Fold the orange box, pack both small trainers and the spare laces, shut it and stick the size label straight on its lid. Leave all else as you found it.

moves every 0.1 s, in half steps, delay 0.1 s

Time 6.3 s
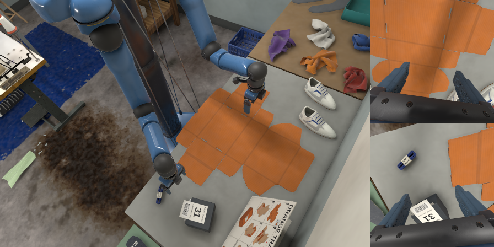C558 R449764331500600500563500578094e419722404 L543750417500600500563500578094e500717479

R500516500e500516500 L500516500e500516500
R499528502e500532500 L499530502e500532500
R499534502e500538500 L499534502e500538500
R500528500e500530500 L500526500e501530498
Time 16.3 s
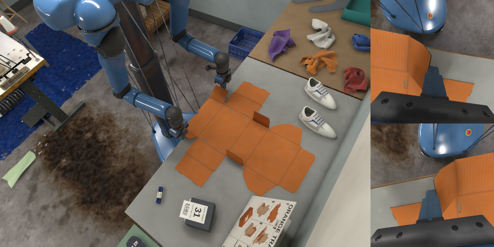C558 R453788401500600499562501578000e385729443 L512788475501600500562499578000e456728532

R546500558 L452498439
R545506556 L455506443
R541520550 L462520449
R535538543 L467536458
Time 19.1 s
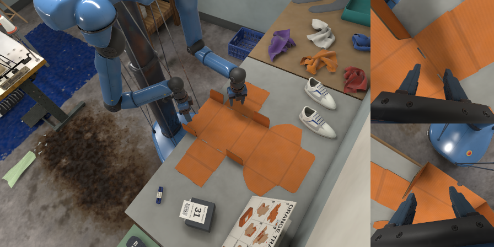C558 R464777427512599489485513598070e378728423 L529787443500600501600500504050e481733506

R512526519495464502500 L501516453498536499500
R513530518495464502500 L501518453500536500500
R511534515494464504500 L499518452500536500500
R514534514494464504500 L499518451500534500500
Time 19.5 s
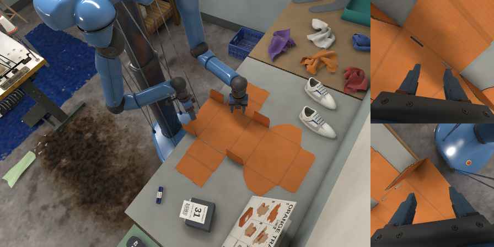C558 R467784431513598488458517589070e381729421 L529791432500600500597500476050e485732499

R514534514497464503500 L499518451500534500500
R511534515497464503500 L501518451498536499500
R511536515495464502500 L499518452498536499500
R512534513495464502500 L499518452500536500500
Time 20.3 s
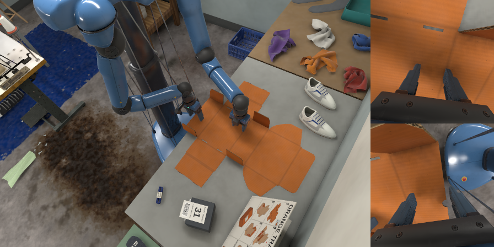C558 R472801436515598488423519561070e387730421 L529801415500600501578500437050e492728484

R503524499 L499516502
R508510495 L499508502
R515502489
R513494488
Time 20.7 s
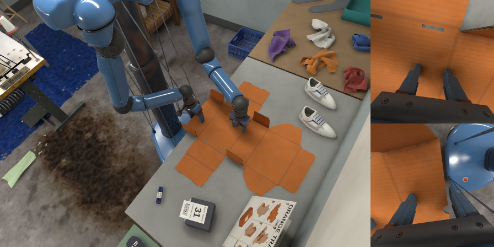C558 R473804435515598488423520561070e389731422 L529802415500600500578500438049e492727483

R507480492
R507466494
R510456495
R516450491
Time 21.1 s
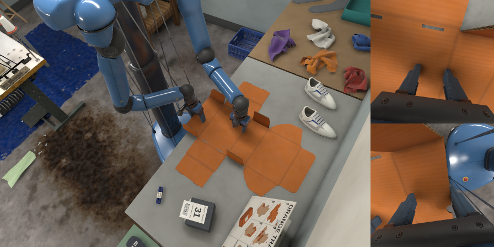C558 R474799434515598488423519561071e389731422 L530802415500600500578500438049e492728483

R523444485
R530444482
R536448477
R541456471505500504500
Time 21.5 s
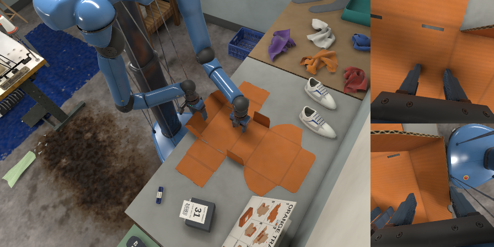C558 R478788431514598488423519561071e390731424 L530802415500600500578500438049e492727483

R547466466507500509500
R554480460509502510500
R554490459509502510500
R537498471
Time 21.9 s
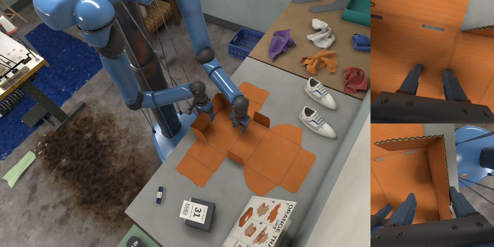C558 R489782423506600496422508562070e406733427 L530802415500600500578500438049e492727483

R515500489499500502500
hold
hold
R497500501500500500460 L497508503500500500460
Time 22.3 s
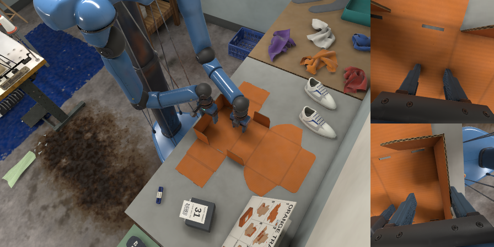C558 R490782421505600496422507562070e408733427 L530802415500600500578500438049e492728483

R495500502501500503460 L497508503500500500460
R494502504503500503460 L497508503500500500460
R493502506503500503500
R492502503503500503460 L499508502500498500460
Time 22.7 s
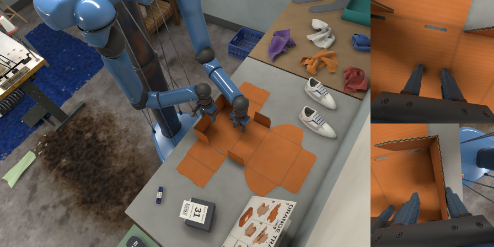C558 R489782422503600497422504562048e408733427 L529802415500600500578500437033e492728483

R494502504503500503460
R494502504503500503500 L501508503500500500500
R494502504503500503500 L504504501
R495502502503500503500 L526478493497500497500
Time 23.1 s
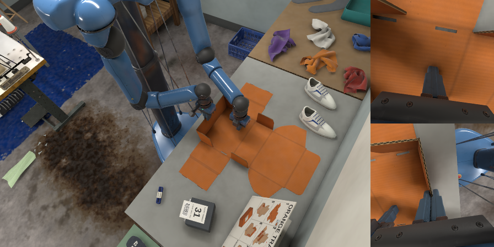C558 R488782423502600499421502561005e408733427 L529802415500600500578500438000e492728483

L555454480494500493500
L577460467494500493500
L593486458495498492500
L601498455497498492500
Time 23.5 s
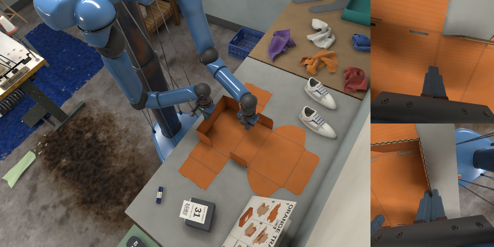C558 R488782423502600499421502561004e407733427 L545796408505600496578493438000e500723477

L599498454496500494500
L590498459494500493500
L583498467494500493500
L579498489496500494500
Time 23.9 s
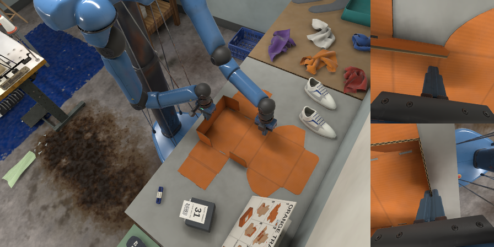C558 R488782423502600499421502561004e407733427 L563796400509599493578489439000e511714466

L576498531
L549500557499500497500
L497500554
L463500542
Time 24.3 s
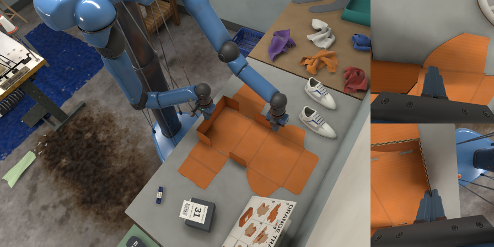C558 R488782423502600499421502561003e407733427 L575796408511599491578486439000e517712469

L465500525
L475496514502500501500
L481482510504500506500
L481470512505500508500
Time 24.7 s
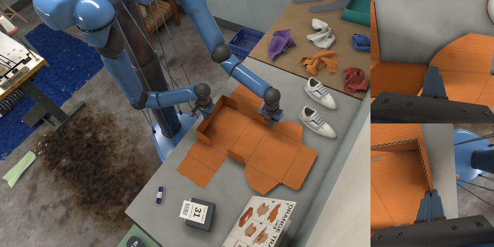C558 R487782424500600500420500560002e408733427 L570793412510599492578487439000e511718474

L480462514507500509500
L474458518507500509500
L467456524507500509500
L459460529509500510500
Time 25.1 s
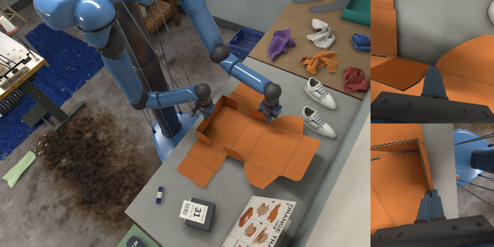C558 R487782424500600501420500560002e408733427 L565784416504600497579495438000e509720477

L456466532507500509500
L453474534
L450482537
L446490540
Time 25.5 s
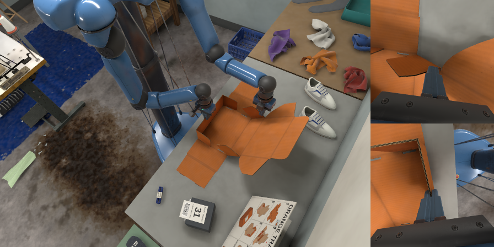C558 R487782424500600501420500560002e408733427 L557778422501600499579499438000e504724481

L446500540
L447510538
L450518535
L462520528
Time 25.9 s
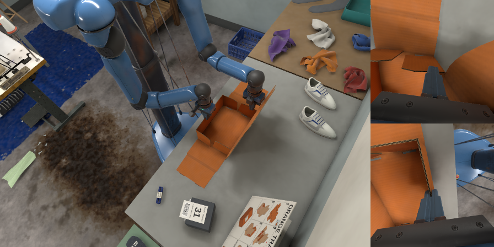C558 R487782424500600500420500560002e408733427 L546777430501600499579499438000e495729490

L479516516
hold
hold
L495508509507496509540
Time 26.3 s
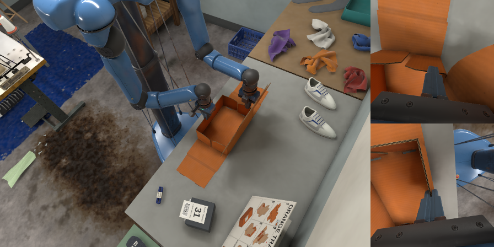C558 R487782424501600500420500560002e408733427 L542778433502600498579498438000e491731494

L491506514510494512540
L485506516507494509540
L478506517504498506540
L473506520503500503540
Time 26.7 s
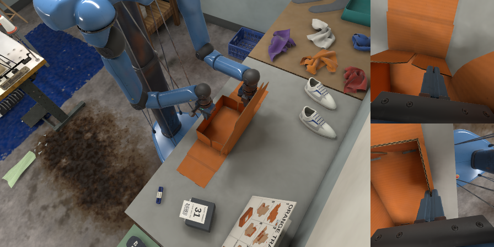C558 R487782424500600501420500560002e408733427 L539778436497600503580504441016e491731495

L471506519501500503540
L471504519501498503540
L471504519501500503540
L474504518501500503535
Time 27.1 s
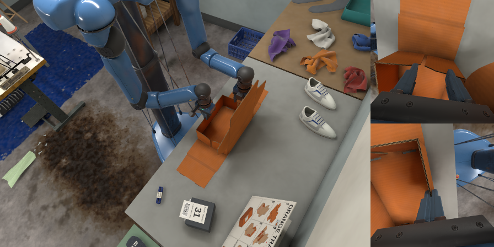C558 R487782424500600500420500560002e408733427 L533778440497600503580504441074e486732500

L477506517500500500500
L484510509499500497500
L493514502496500494500
L496512499
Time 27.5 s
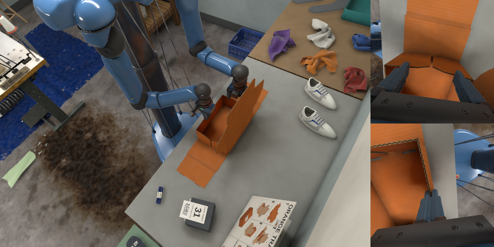C558 R487782424500600500420500560002e408733427 L530778442499600501581501441094e483733504

hold
hold
R503506499499504502513
hold
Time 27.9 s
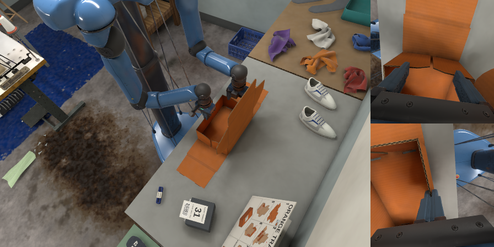C558 R487782424500600501420500560002e408733427 L530778442500600500581500441093e482733505

hold
hold
hold
R501500498498504499500
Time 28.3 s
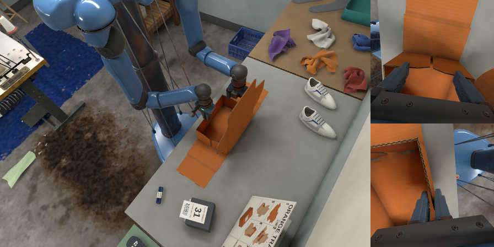C558 R487783424500600500421500561015e408733427 L530778442500600500581500441094e482733505

R499492497
R495458492500506500500
R488430481500512500500
R480442462503522499500
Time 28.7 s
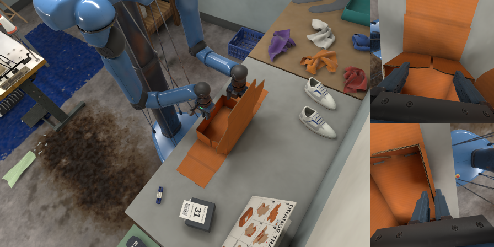C558 R486774422500600500424501565015e408733427 L530778442500600500581500441094e482733505

R473472443503530497500
R472490432503534499500
R474498426500536500500
R477500425500536500500
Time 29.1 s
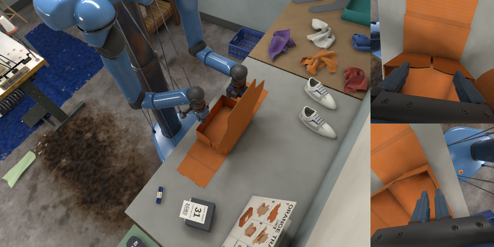C558 R480770410502600502440500580015e405733428 L530778442500600500581500441094e482733505

R477502425499536502500
R477502425497536503500
R476502427496534505500
R476502427499534504500
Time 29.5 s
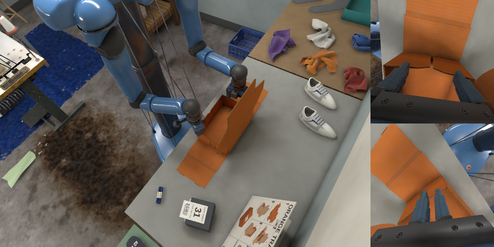C558 R474771391501600501466500594015e407733429 L530778442500600500581500441094e482733505

R474504428499536502500
R466506432497536501500
R463510435497536501500
R460512436499536502500
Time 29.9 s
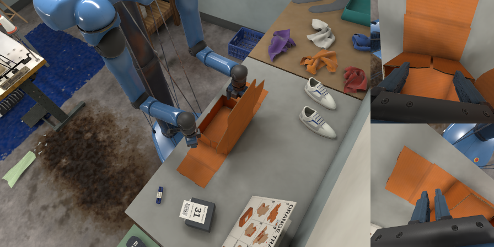C558 R468772378500600500490500599015e409733428 L530778442500600500581500441094e482733505

R458512437499534502500
R457512439498534499500
R457514439498536499500
R457516439499536502500
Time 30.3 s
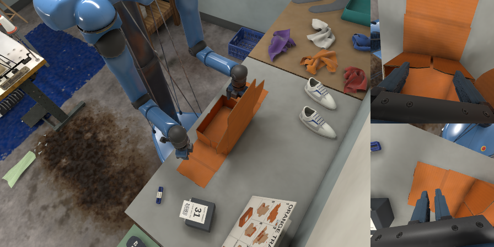C558 R457775363501600500520500598015e411733426 L530778442500600500581500441094e482733505

R458518441499534502500
R465528450499534502500
R473542460499536502500
R480558469498536499500
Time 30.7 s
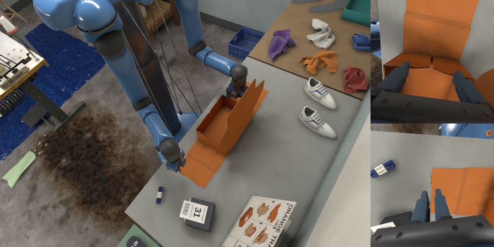C558 R449782352500600501546500589015e412733421 L530778442500600500581500441094e482733505

R486562480498532499500
R493540491499520502500
hold
hold
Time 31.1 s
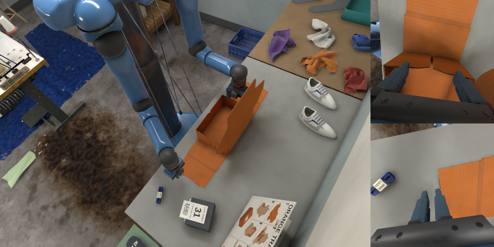C558 R447790349500600500559500580015e413733421 L530778442500600500581500441094e482733505

hold
R503520499500500500484
R503540499
R501546498501498498500
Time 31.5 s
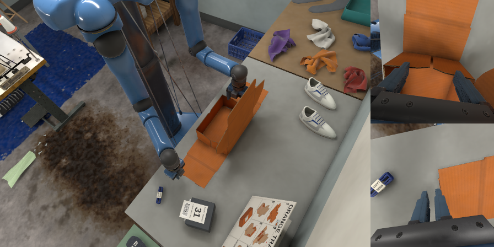C558 R447795349500600500559500580006e413733421 L530778442500600500581500441094e482733505

R503542499499498497500
R504538501
R506532507
R510518512
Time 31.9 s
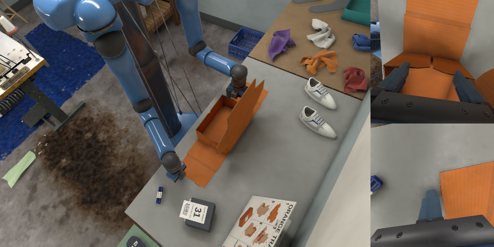C558 R448803349501600500559500581000e413733420 L530778442500600500581500441094e482733505

R513506518
R510504514
R505500510
R505488510
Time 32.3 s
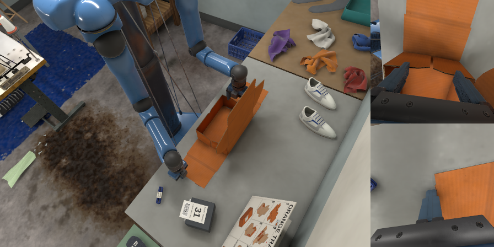C558 R449803351500600499559501581000e412733421 L530778442500600501580500441094e482733504

R508472512
R510458512503500499500
R513450518506500496500
R517446523515500489500
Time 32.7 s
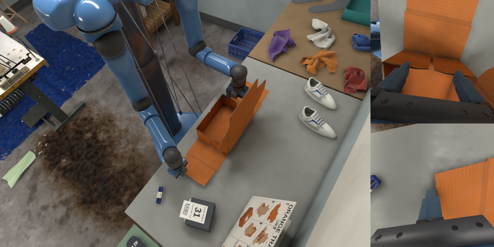C558 R450795353501600500559499581000e412733423 L530778442500600500581500441094e482733504

R522448527523500483500
R526452533527500478500
R529460541529500475500
R534470547527502474500
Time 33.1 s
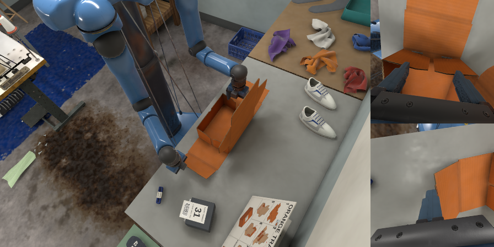C558 R455784359516597518557476579000e412733421 L530778442500600500581500441094e482733505

R538484553524502475500
R536504552519502477500
R535528550513502482500
R527532531504502489500
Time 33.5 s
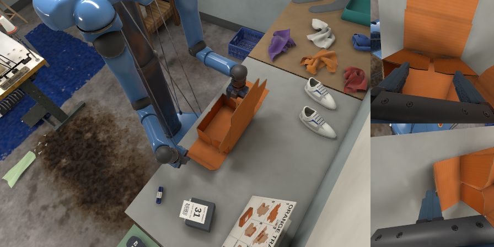C558 R461783369531590530553458573000e411733423 L530778442500600500581500441094e482733504

R519524524497502497500
R520490527486504503500
R528454538476504506500
R537440550472504506500
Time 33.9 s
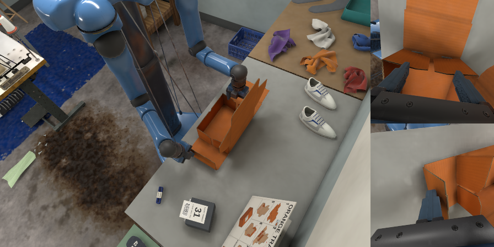C558 R466784375532592523554462575000e408733429 L530778442500600500581500441094e482733505

R544444559469504508500
R549454568469502509500
R551468573470502510500
R555486576472500511500
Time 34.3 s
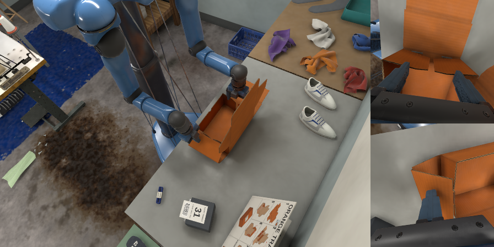C558 R476773388526597499558485580000e399732436 L530778442500600500580500441094e482733505

R555498574477500510500
R535502548487500506500
R513502516
hold
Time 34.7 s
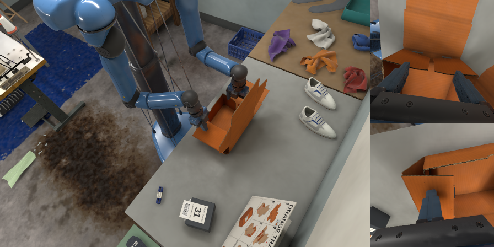C558 R484772400520597485559501581000e398732431 L530778442500600500580500441094e482733505

hold
R498502493503500499540
R492504486503500499540
R489506483503500499540
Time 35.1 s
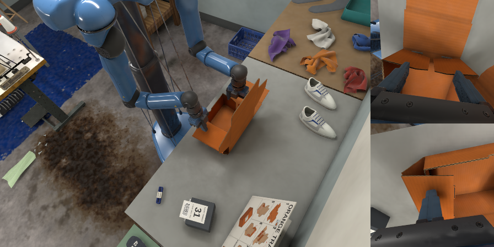C558 R483772399520597486559499581006e397732431 L530778442500600500580500441094e482733505

R490506486502500501540
R490506486502500501540
R491506484502500501540
R491506484502500501535
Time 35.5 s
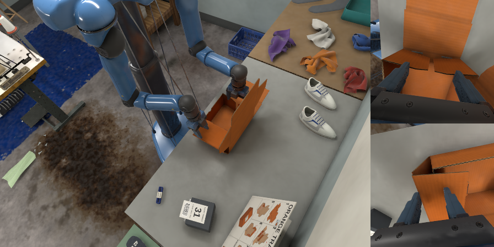C558 R481773395521597488559498581063e397732433 L530778442500600500580500441094e482733505

R490506486504500500500
R495510492513500494500
R499516497524500488500
R502516501529500485500
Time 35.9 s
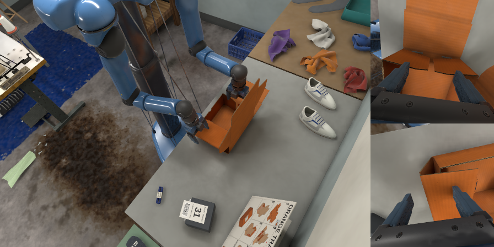C558 R480775394526597499558486580084e397732435 L530778442500600500580500441094e482733505

R503516503531498486500
R505516504531498486500
R506514507528498487500
R513510516517498494500
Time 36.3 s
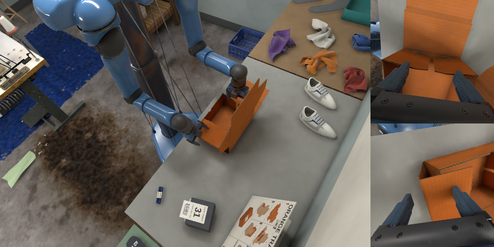C558 R480779395536591521554461574084e400732436 L530778442500600500580500441094e482733505

R522504526506498502500
R525500531497498507500
R525498531492498510500
R521498529491498512500
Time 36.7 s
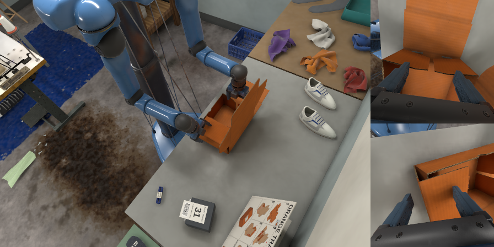C558 R485779401532592522555463575084e401733433 L530778442500600500580500441094e482733505

R521500525491498512500
R518502520489500511500
R513508516488500515500
R507520509484498520500
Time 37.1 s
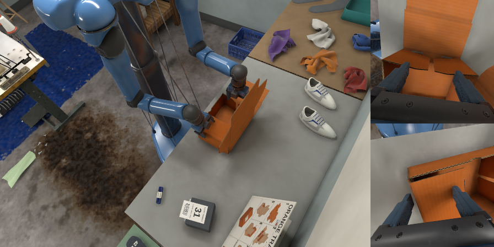C558 R488779406522596514557475578084e403733430 L530778442500600500580500441094e482733505

R503530503480498525500
R501534498479500528500
R498534495479500526500
R493534489481500523500
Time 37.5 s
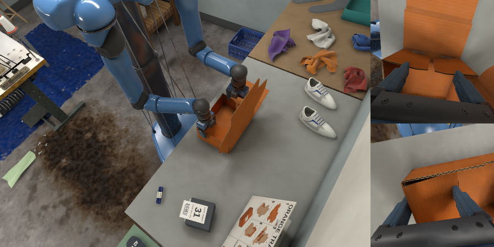C558 R488785406505600501559496580084e408733428 L530778442500600500581500441094e482733505

R492532486483500517500
R495518490490500509500
R500506496
hold
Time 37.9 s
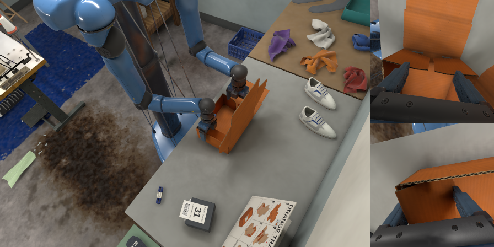C558 R487790404495599491559510580084e412733427 L530778442500600500581500441094e482733505

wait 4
R503502499
hold
hold
R501502498
hold
R498504495497500503460
R492510486493500506460
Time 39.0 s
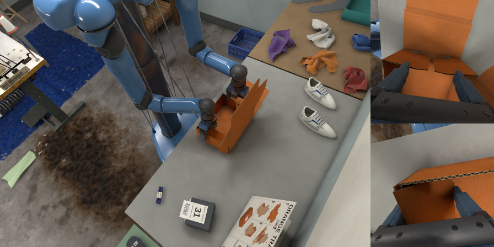C558 R487791404495600492559510580084e413733427 L530778442500600500581500441094e482733505

R488516481490500509460
R487516478488500508460
R486516480488500508460
R486516480488500508470
